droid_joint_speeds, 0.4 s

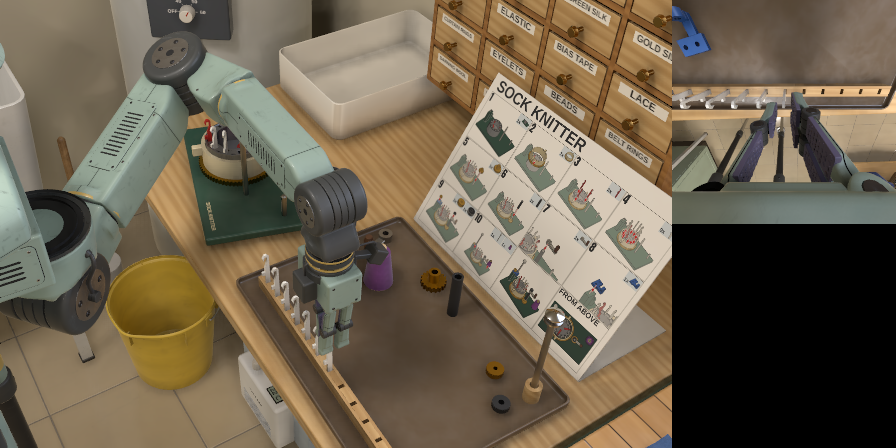R joints -44 108 76 128 67 89 -88, 550 -149 109, 0 0 -100, 3 -100 0, 17. Torso joints 608. Base. Camera 195 -811 1016, 35 64 -68, 88 -47 2

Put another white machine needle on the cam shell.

[0.01, -0.03, 0.11, 0.04, 0.09, -0.07, -0.04, 0.86, 0.000, 0.000, 0.000, 0.000]
